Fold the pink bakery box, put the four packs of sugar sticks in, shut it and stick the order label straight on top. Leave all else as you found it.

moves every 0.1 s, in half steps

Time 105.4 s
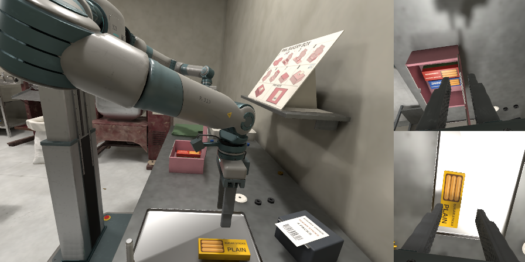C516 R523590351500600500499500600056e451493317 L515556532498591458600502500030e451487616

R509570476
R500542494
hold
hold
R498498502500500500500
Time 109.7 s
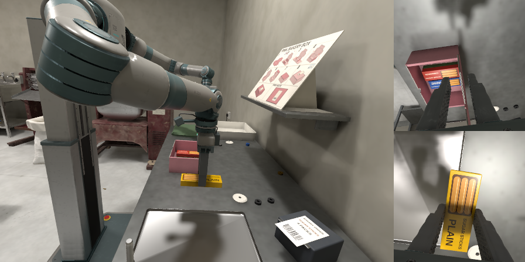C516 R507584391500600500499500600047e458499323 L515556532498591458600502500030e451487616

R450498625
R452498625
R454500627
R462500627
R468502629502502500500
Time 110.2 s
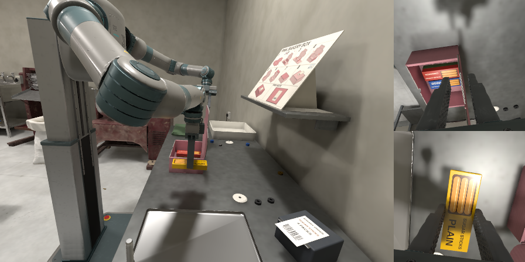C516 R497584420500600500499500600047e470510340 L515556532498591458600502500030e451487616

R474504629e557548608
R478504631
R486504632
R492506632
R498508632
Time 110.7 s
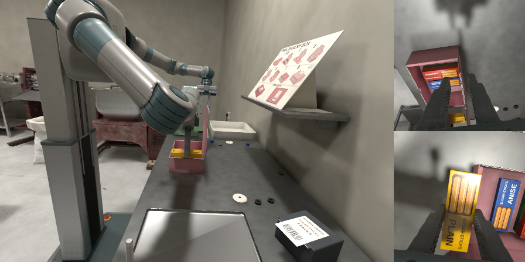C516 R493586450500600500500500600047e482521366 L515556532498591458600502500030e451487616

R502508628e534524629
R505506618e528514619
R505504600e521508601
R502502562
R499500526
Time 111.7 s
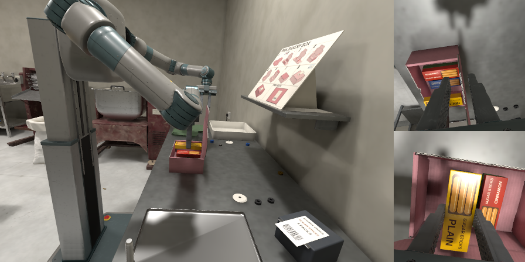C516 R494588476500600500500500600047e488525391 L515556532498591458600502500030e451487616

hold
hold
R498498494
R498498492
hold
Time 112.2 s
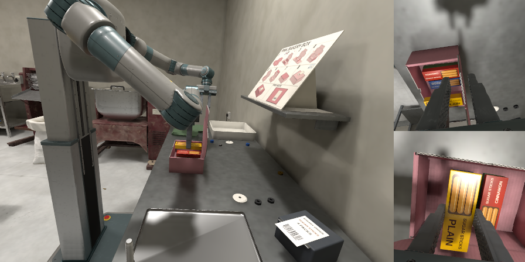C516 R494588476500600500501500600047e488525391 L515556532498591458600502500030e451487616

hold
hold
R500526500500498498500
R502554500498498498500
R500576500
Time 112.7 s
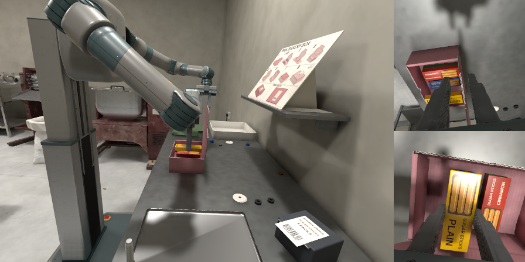C516 R494592476500600500500500600047e486527391 L515556532498591458600502500030e451487616

R500578500
R498566498
R498548498
R498526498
hold
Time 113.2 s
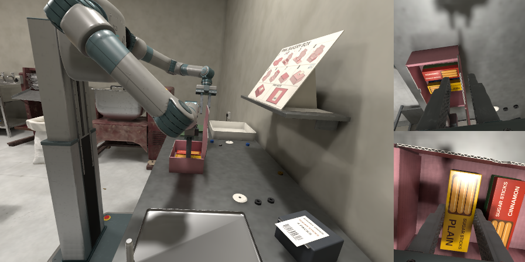C516 R495606476500600499500501600047e482532392 L515556532498591458600502500030e451487616

hold
hold
R498498498500500500510
R498498498500500500509
hold
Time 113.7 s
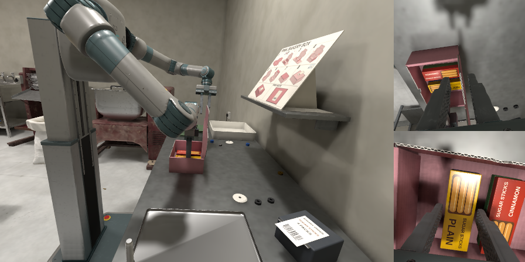C516 R495607476500600499500501600056e482532392 L515556532498591458600502500030e451487616

hold
R498490498
R498460498e516482496
R498424500500498500500e528468497
R498386504500486498500e542450503
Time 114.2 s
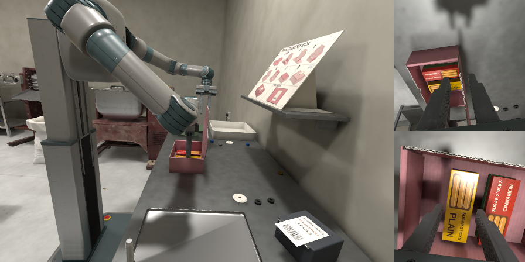C516 R495598476501600500499500600056e484530392 L515556532498591458600502500030e451487616

R496366510498472498500e550438513
R498364516496452496500e557426526
R497372522494438496500e561414536
R497380526494428494500e569388540
R497382526494426494500e565380540 L498498498
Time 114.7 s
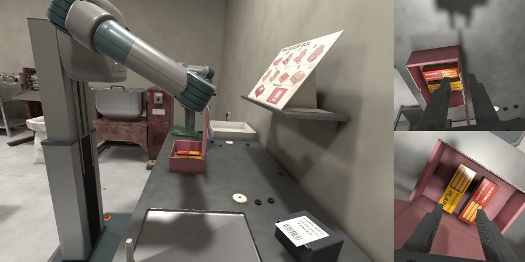C516 R494571480505600498463504593056e497512397 L515556532498591458600502500030e451487616

R499384524494426494500e555382540 L498506494
R497384526494428494500e549372539 L500514488
R499384526494428494500e541370537 L500522484
R505386526494428494500 L500526484500498502500
R525400525494428496500 L500530484
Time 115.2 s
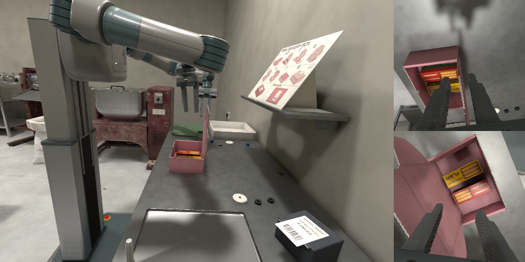C516 R495543487512599499415511551056e508483406 L515560530498591458600503500030e453489614

R549416525494428498500 L501528482
R585442523494432502500 L499526482
R607464519496438504500 L498522486
R606484511496450504500 L498518488
R586494507498464502500 L498514490
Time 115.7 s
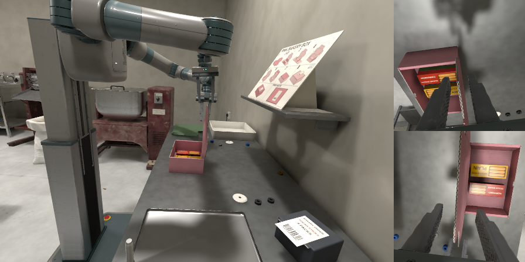C516 R513533492511599500401511508056e510471407 L515566527497591458600503500030e454492612

R550500501498480500500
hold
R502498498
hold
R498498498 L498498498
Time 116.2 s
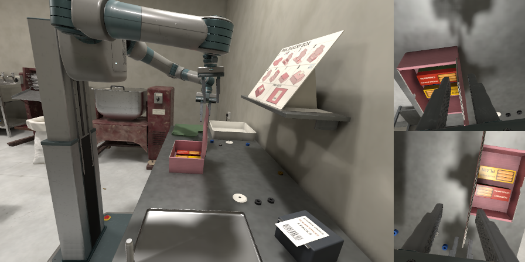C516 R520532492510599500401510499056e510470407 L515567527498591458600503500030e454493612

hold
hold
L498498496
hold
L498498496
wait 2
L500498498
R500498496 L502496496 B499500501
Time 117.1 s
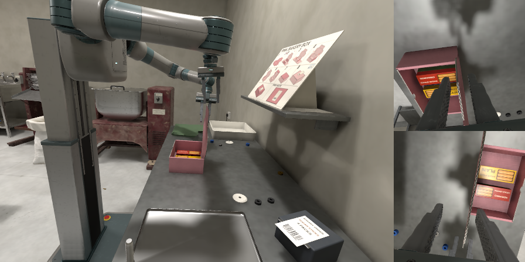C516 R520533492511599500401511500056e510470407 L515567526498591458600503500030e454493612

R506498494 L506496494 B497500501
R510498492 L512496492502502500500 B494501502
R514498490 L516498491 B492501503
R518496489500502500500 L522496489 B490501504
R525498485 L526498487500502500500 B489501505
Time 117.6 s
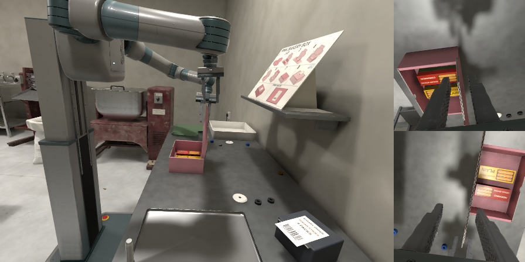C516 R520533493510599500401510499056e507470408 L515567527497591458600503500030e453493610

R531498483502504498500 L533496483 B488502505
R535498483 L537498484500502498500 B486502505
R537498482500504500500 L541498482500502498500 B485502505
R535498482 L539498482500504498500 B485501506
R535496480500504500500 L539498482 B485502506
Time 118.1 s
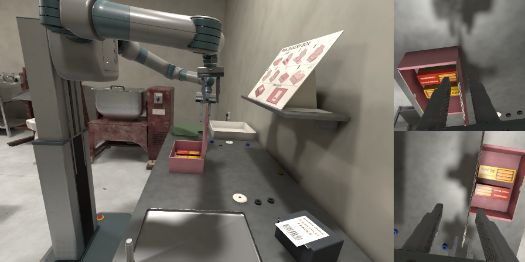C516 R520533493510599500401510499056e501470408 L515567527498591458600503500030e449495606

R537498480 L541498480500502500500 B485502506
R537498480 L539498483500502500500 B485502506
R533498482500502498500 L537498483e538496467 B486501506
R531498484 L535498485502502498500e534496468 B487501505
R527498486500504498500 L531498486502502498500 B489501505
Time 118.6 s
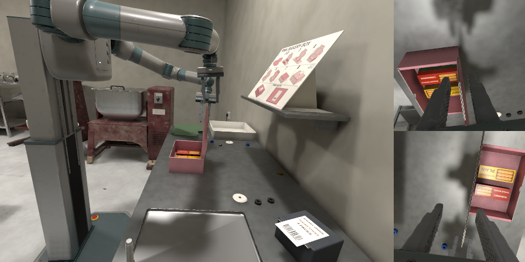C516 R519533493510599500401510499056e494470409 L515567527497591458600503500030e446495601

R525498486 L527496486500502500500 B490501504
R519498490500502500500 L521498490500502500500 B492501503
R515498491 L515498491 B494501502
L509498495
R503498494 L504498496
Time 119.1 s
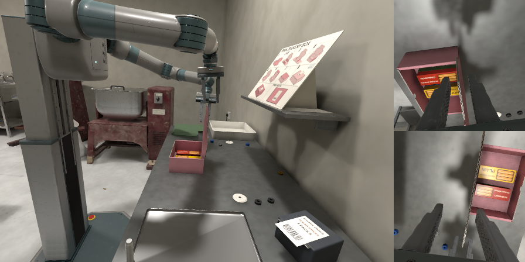C516 R520533493511599500401511499056e491469410 L515567526497591458600503500030e444495598

hold
hold
hold
hold
R496498498500500500460 L494496499500500498470
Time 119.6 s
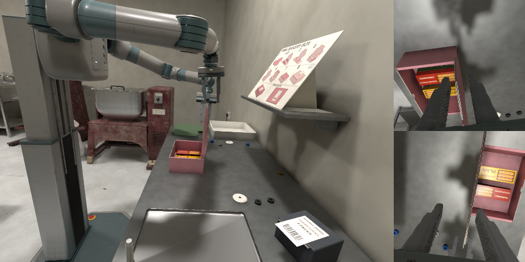C516 R520533492511599500401511499056e491469410 L516567526497591458600503500030e444495598

R498498498500500500460 L492496499
R498498498500500500461 L492496499500500498500
R498504498
R498532498500500502500
R492560499500502504500
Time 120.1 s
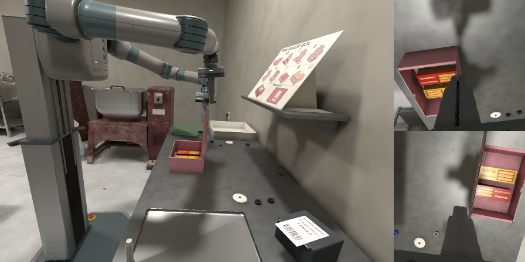C516 R520534492510599500401510499000e491470410 L515567526498591458600502500002e443495599

R468554499
R440526498
R422514497500500496500
R418526496501500492500
R426550497501500488500
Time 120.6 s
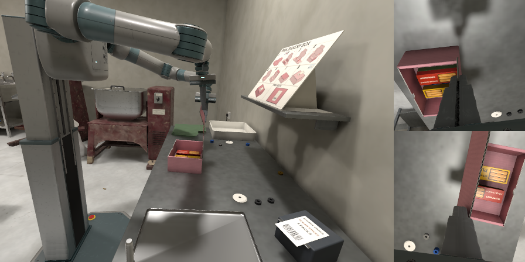C516 R509543493512599500401512501000e490477408 L514567526499591458600501499002e443495599

R440572496499500488500e492544495 L500496500500498502500
R464584495499500486500e492544501 L502496500
R489584493499500486500
R505574492499498488500
R515558493499498490500
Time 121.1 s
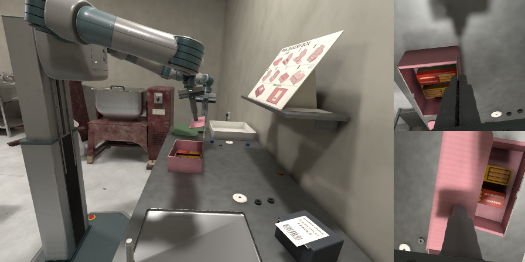C516 R502559493524597501403524500000e488486407 L515567526499591458600501499002e443495599

R511538495499500494500
R503516492
R488476477500502502500
R478440456499500506500
R487424424499500506500
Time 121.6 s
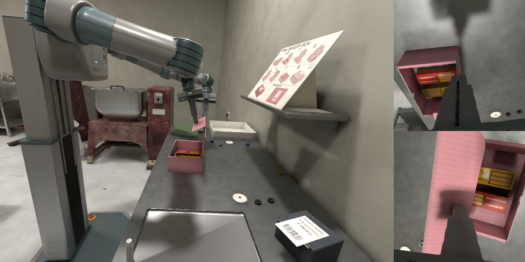C516 R502559490525597500403525500000e488486405 L515567526499591458600502500002e443495599

R501426400499500508500
R515436385499500510500
R523446380503500510500
R527466382511500513500
R531488384519498514500e453492355
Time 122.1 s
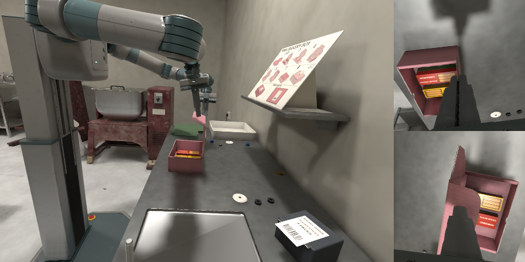C516 R505545465518598503402518500000e485478379 L515567526499591458600501500002e443495599

R530512396529498517500
R528530410537498517500
R527542420541498518500
R527544426541496516500
R522540438535498515500
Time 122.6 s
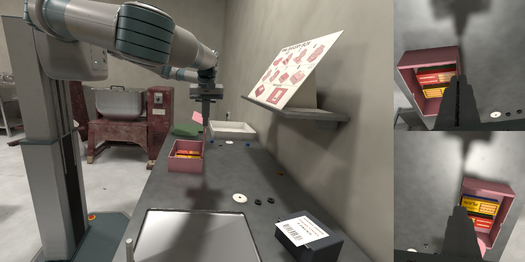C516 R512552445504595530400504501000e470483349 L515567526499591458600501500002e443495599

R517530451529498511500
R509516471518498506500
R503506486508500503500
R500500498502500500500
hold
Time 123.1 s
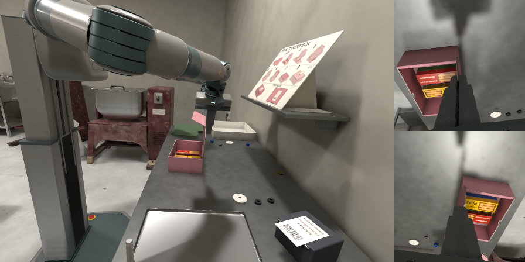C516 R515556438498590543400498500000e463487342 L515567526499591458600501500002e443495599

hold
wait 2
R496498502 L496496502
R496496504
hold
R496498502
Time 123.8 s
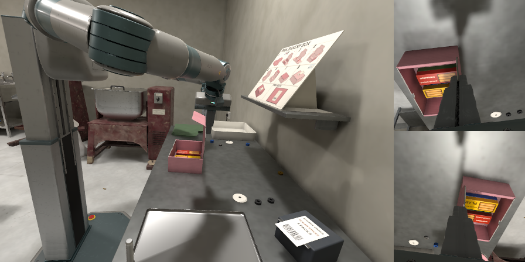C516 R515556438499591542400498500000e463487342 L515567526499591458600501500002e443495599

hold
hold
R498498500500500500530
R498496500
hold
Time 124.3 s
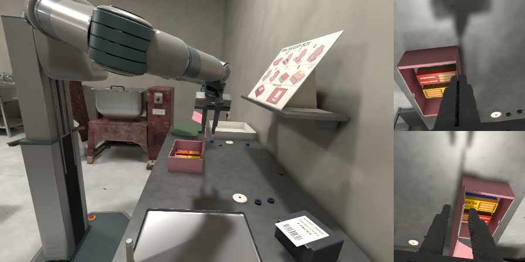C516 R514556438499591542400498500030e463487342 L515567526499591458600501500002e443495599

hold
R493510507500502500500
R484534517500506500500
R481552526500508500500
R487554527
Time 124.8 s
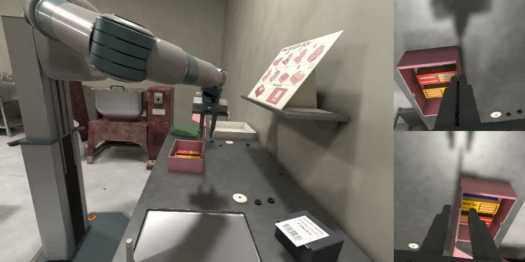C516 R513563441500591542400498504030e463490343 L515567526499591458600501500002e443495599

R494540522
R497522512500500498500
hold
R496500500
hold
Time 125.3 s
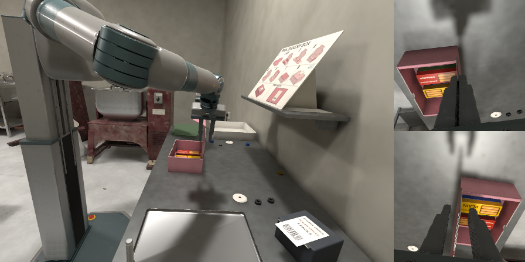C516 R512567443501591542400499504030e464493345 L515567526499591458600501500002e443495599

hold
R498498500500500500470
hold
hold
hold
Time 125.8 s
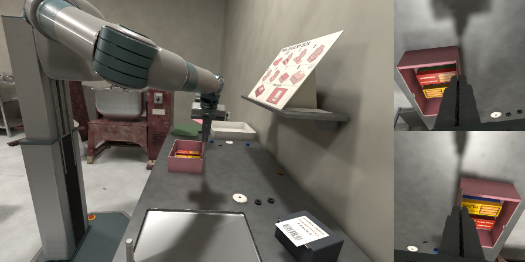C516 R512567443500591542400499504002e464493345 L515567526499591458600501500002e443495599

R494498501500506498500 L494498501500494498500
R488498501498516496500e497496494 L488498501498486496500
R480498502499528494500e489498487 L482498502499474494500
R476500502501536494500e485502485 L476498500499466494500
R472500503501540494500e483510486 L472498499499460494500
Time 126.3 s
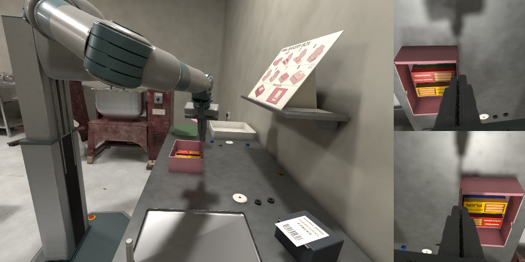C516 R509567444511590541402502522002e462493342 L512567526509591459599497517002e438495604

R472500503501542494500 L472498497499458494500
R471500505501542494500 L472498495499458494500
R473502508503542494500 L474500496499458494500
R473502510503542494500 L472502493497458494500
R475502510503544494500 L474502494497458494500
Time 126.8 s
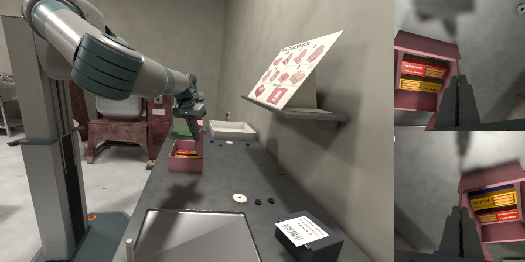C516 R503567446529589536415507553002e457498341 L506567525528589463588492548002e429497611

R475504512503544494500 L475502492496458496500
R477504512503542494500 L477502490494458495500
R477504512505542494500 L477502488495458493500
R479504514505542492500 L477502486495458493500
R479504514505542492500 L477502486495458493500
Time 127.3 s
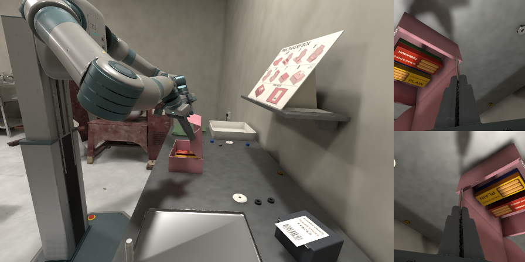C516 R498568449545585526438509578002e456509346 L501568523544585472566490574002e423504611

R480506516505542494500e504554549 L479504484492458495500
R482506516507542495500e503552551 L479504484493458493500
R482504516507542493500e501552554 L482504482493460493500
R484506517509542493500e499554558 L484504482491460493500
R484506517509542493500 L486504481491460493500e501546466
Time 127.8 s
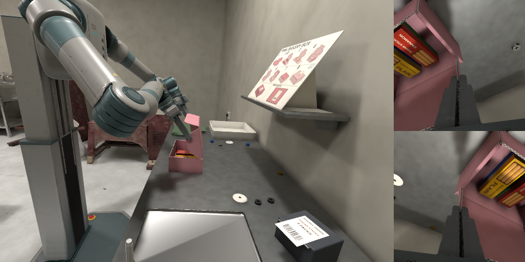C516 R495570452557581513468507595002e456522358 L497569519556581484538492592002e420515606

R486506519509542493500 L486504481491460493500
R486504519509540493500 L486502481491460493500
R486506519509538491500 L486504481489460491500
R484510519509538487500 L484508482489462487500
R481518514508530479500 L479516484490470479500
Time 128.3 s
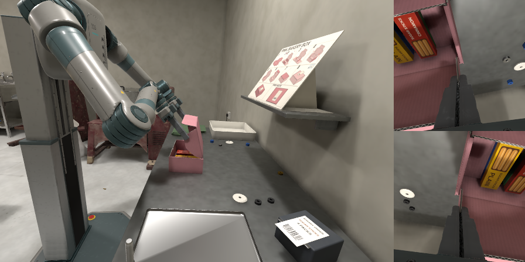C516 R492571457566575499500501600002e453535373 L494571515566575497507498600002e419528596

R475524510507520470500 L473522489491480471500
R469530505504510462500e462540517 L468530495493490463500
R468534503500504460500e461536508 L468534499496496459500
R470538501500502458500e453538506 L470536499498498460500
R474540500498500458500e436544502 L474538502498500458500
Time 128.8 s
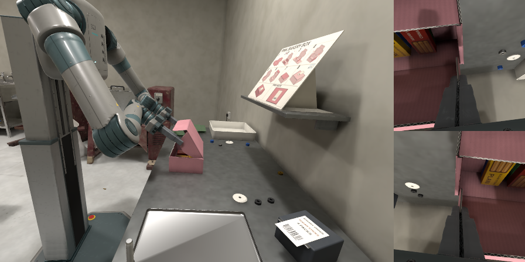C516 R487578458583555496507498600002e444545377 L489577514584555499500502600002e402540594

R476538500498500460500e426548501 L476536500498500462500
R480534500499500466500e423544503 L478532500499502466500
R486524499500500476500e442534503 L484524499500500476500
R492514499499500486500e466518503 L490512497499500486500
L496504498
